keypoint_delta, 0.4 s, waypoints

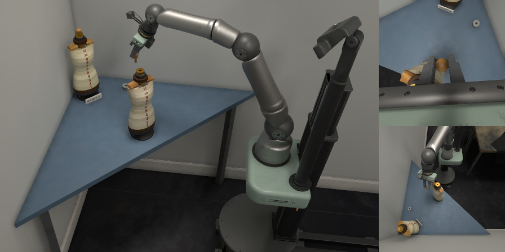R -170 986 1451, -39 91 17, 40 0 92, 22. Base. Camera 1364, 4 69 72, 100 -6 0

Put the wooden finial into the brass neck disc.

R524456432508499517490499477 B500500500
